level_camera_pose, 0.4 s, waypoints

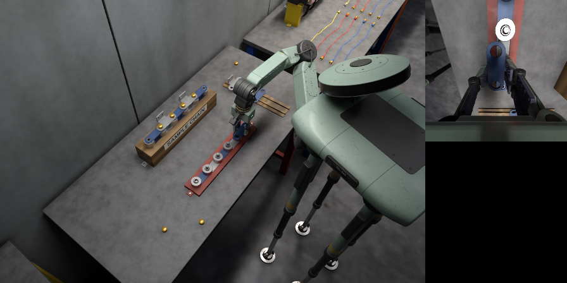R 122 1156 889, 1 100 1, -80 0 60, 35. Base. Camera 1259, 0 81 58, 100 0 0
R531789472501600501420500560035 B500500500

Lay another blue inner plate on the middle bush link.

R513789456501600501420500560000
